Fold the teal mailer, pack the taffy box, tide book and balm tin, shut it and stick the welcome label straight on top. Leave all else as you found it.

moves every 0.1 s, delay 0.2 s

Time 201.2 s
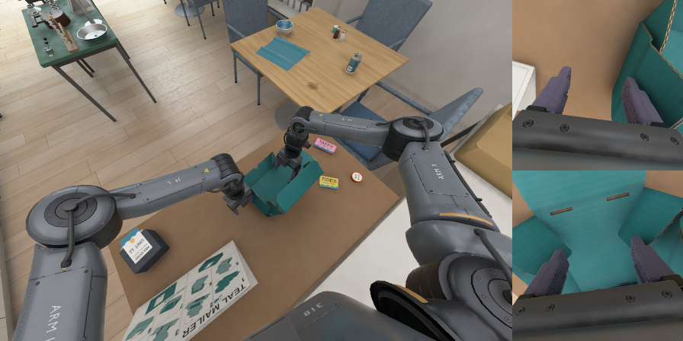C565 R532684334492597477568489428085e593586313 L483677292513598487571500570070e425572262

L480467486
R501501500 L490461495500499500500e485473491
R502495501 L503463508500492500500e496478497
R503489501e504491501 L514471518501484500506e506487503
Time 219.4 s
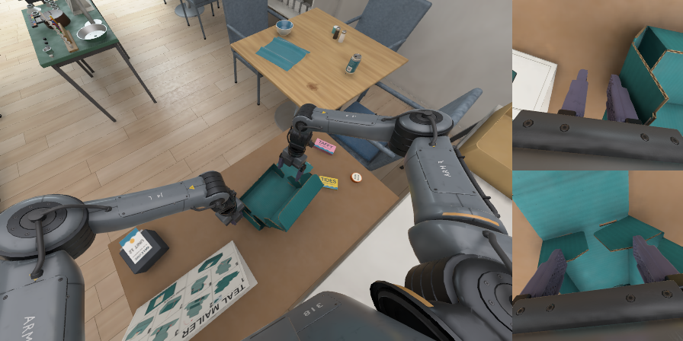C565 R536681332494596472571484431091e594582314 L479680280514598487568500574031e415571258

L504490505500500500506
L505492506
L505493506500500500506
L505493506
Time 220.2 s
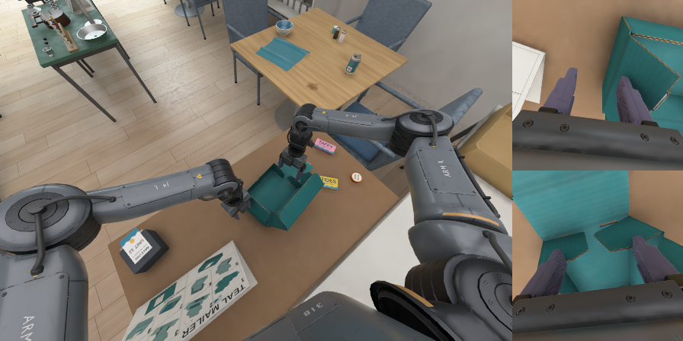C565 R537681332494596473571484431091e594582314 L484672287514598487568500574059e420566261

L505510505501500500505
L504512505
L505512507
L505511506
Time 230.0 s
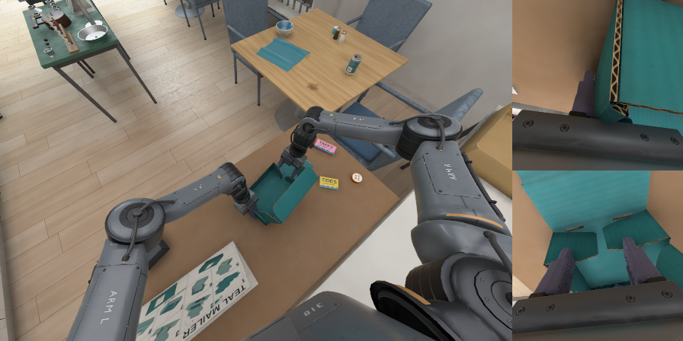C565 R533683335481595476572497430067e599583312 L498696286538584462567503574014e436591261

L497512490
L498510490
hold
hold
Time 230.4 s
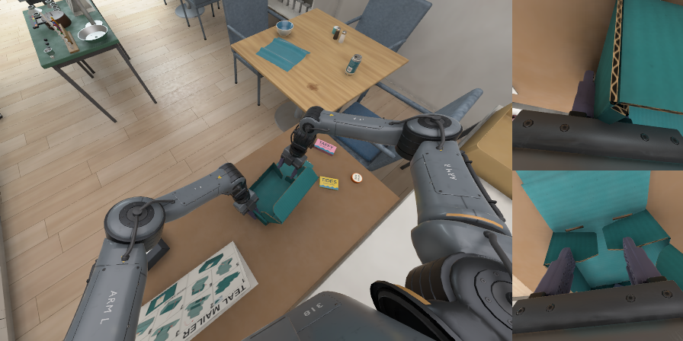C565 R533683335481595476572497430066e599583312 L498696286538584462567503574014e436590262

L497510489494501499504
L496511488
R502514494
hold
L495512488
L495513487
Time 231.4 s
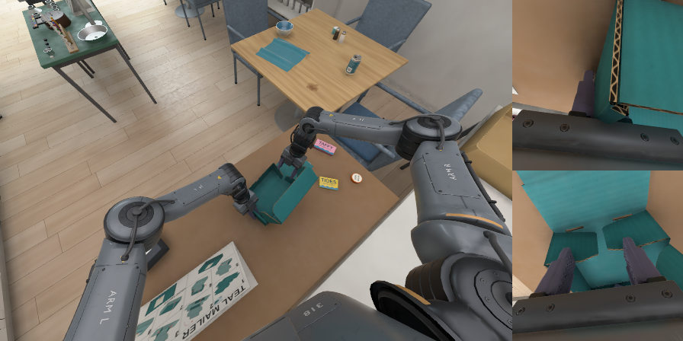C565 R533683335481595476572497430066e599583311 L497696286538584462567503574014e436590261

L494515486494500499504
hold
L495513487
L496512488
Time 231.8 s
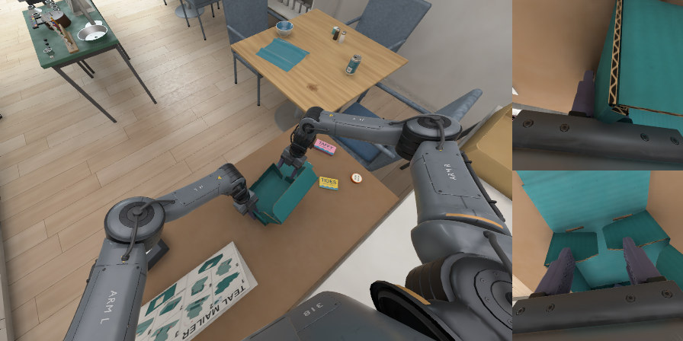C565 R533683335481595476572497430066e599583311 L497696286538585462567503574014e436590261

L497510489
L498509490
hold
hold
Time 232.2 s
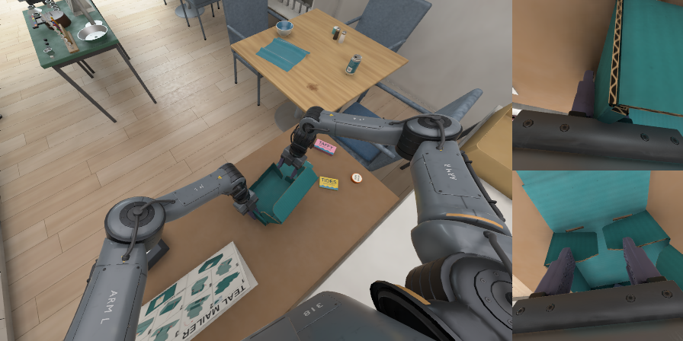C565 R533683335481595477572497430066e599583311 L497696286538585462567504574015e436590262

R503506496
R503498498
R504489501
R504484505502498500460 L498509491
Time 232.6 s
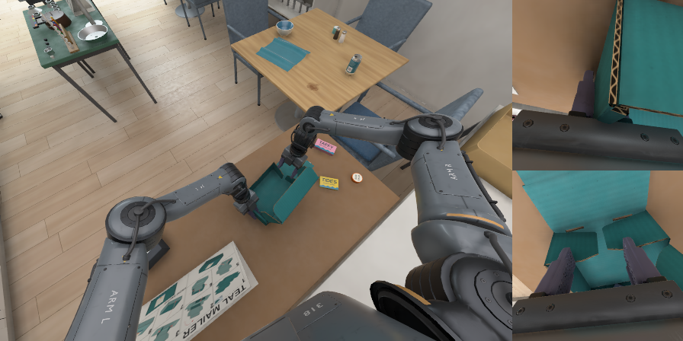C565 R534682335482596477571497430067e599583312 L498696286538585462567504574015e437590262

R508490514504491501460
R513498523506483502460
R515503524507476502500
R515507521509471502460
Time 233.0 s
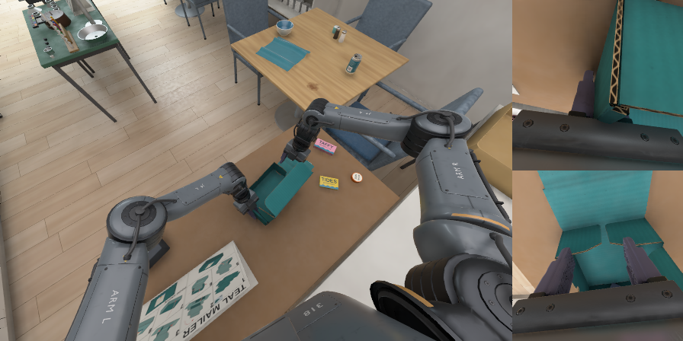C565 R537677340483596480578501437063e601580312 L497696286537585462567504574015e437590262

R515509519509470501460
R516510518508470501473e493494504
R515510518508469501500
R517511517508469500500
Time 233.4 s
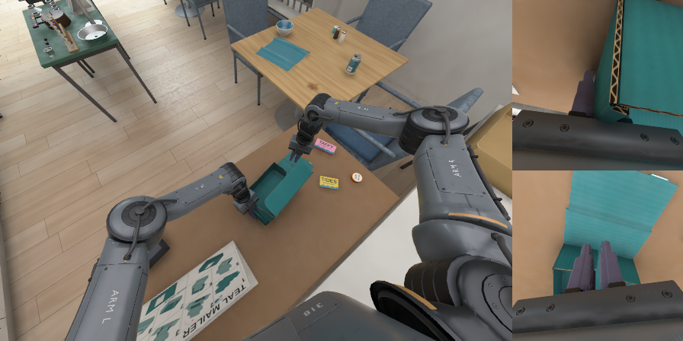C565 R543680350488598485597508477006e598578313 L497696286537585462567504574015e437590262

R516512517508469500500
R515512517507469499500
R516513517506469498500
R515514516506469498500
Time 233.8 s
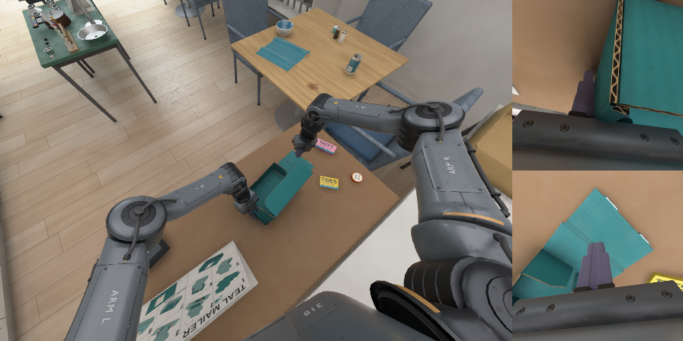C565 R550684359493599492596509525000e595577315 L497696286537585462567504574015e437590262

R514516515506470498500
R513518514505472498500
R509520509503483499500
R505520504501494499500
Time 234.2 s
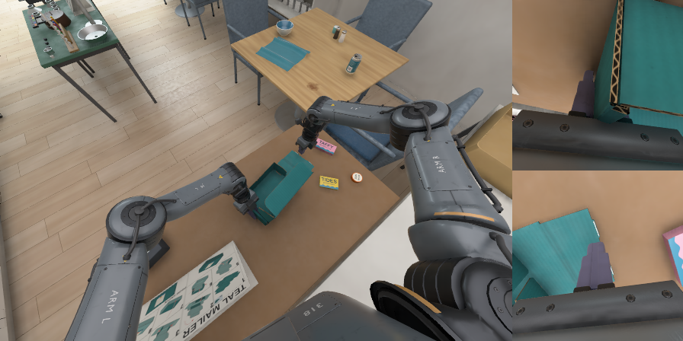C565 R557690367498600499574502567000e591577316 L497696286537585462567504574015e437590262

R503513500
hold
L499509491
hold
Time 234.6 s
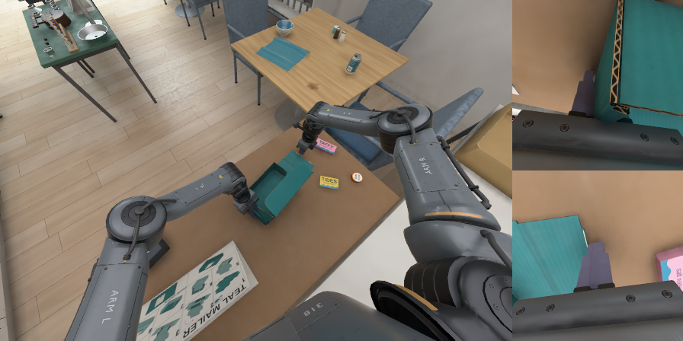C565 R559696369500600500567500574000e586581316 L497696286537585462567504574015e437590262

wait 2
R501502499
hold
R501501499
hold
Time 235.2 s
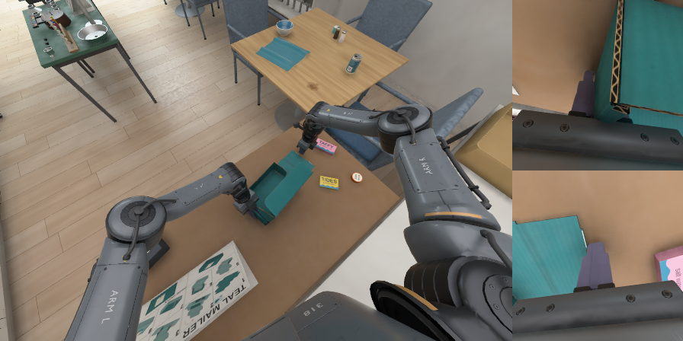C565 R559697370500600500567500574000e587581316 L497696286537585462567504574015e437590262

hold
hold
R499506497
R498510497
R498509497
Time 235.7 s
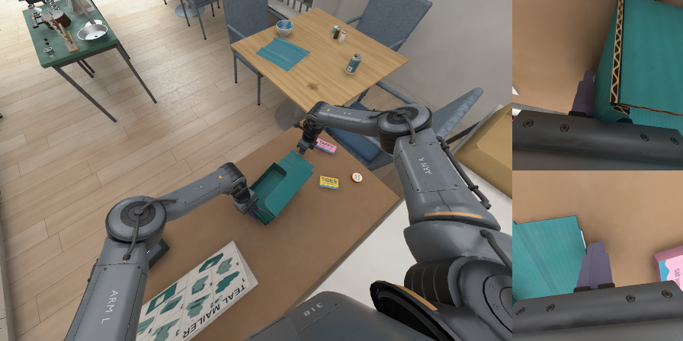C565 R559697370500600500567500574000e586582316 L497696286537585462567504574015e437590262

R498505497
R496503493
R493501489
R493496490
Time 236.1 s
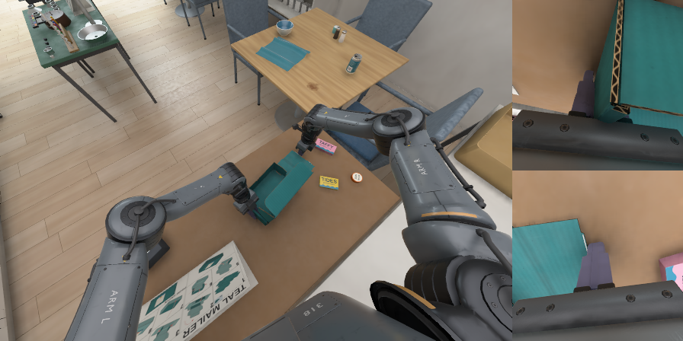C565 R558699369500600500567500574000e585584316 L497696286537585462567504574015e437590262

R493489490
R492485489497499500500
R490484488496499499500
R489484487495499499500
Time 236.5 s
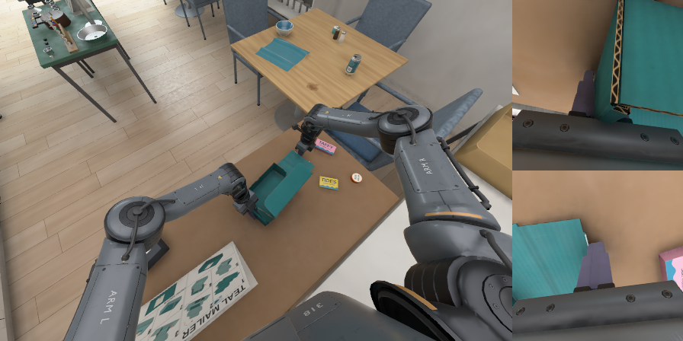C565 R558696368501600502568498574000e587581316 L497696286537585462567504574015e436590262

R488485485495499499500e494488504
R487488485495499498500
R487491484495499498500
R487495484496499498500
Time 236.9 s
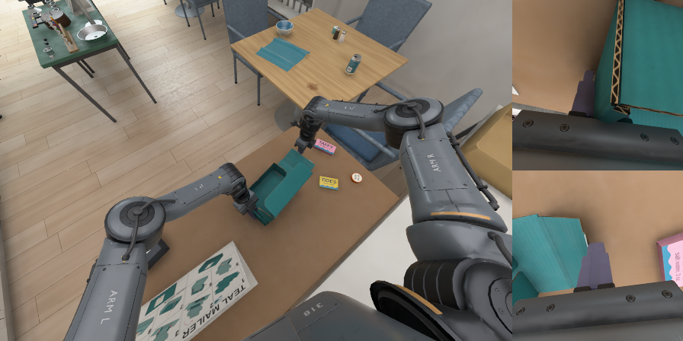C565 R555688366504600498568499574000e587576317 L497696286537585462567504574015e437590262

R486498483496499498500
R483503479495499498500
R481505476495500497500
R481505476496500497500
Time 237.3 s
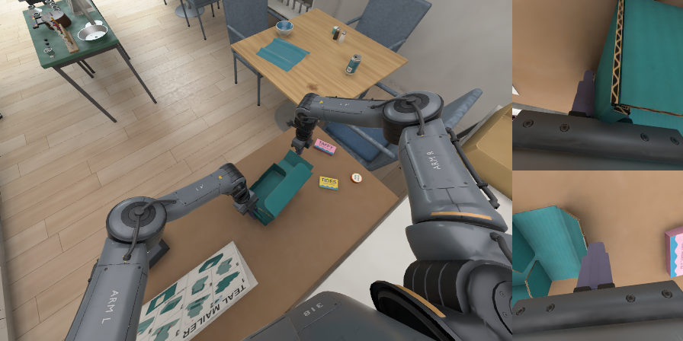C565 R551684361509599493567499574000e584574318 L497696286537585462567504574015e437590262

R483505479497500497500
R492512488
R501521498
R506525503
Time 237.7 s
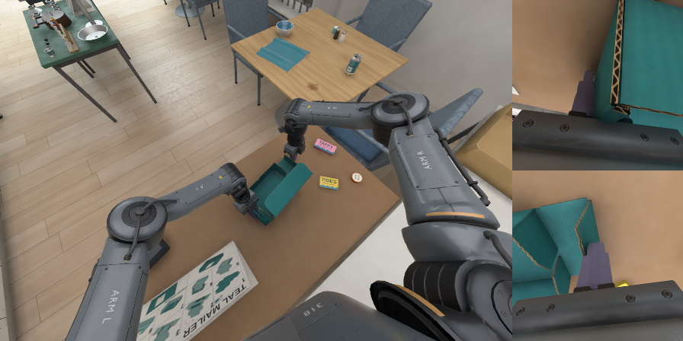C565 R543686353513598488567500574000e578575319 L497696286537585462567504574015e437590262

R506523504
R504514501
R502505498
R499494496
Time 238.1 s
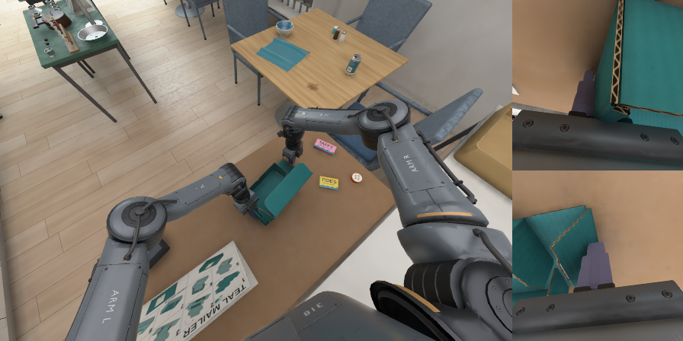C565 R544694354514598487567500574000e574581319 L497696286537585462567504574015e437590262

R498484494499499500512
R497479494
R498480495500500500524
R497481494
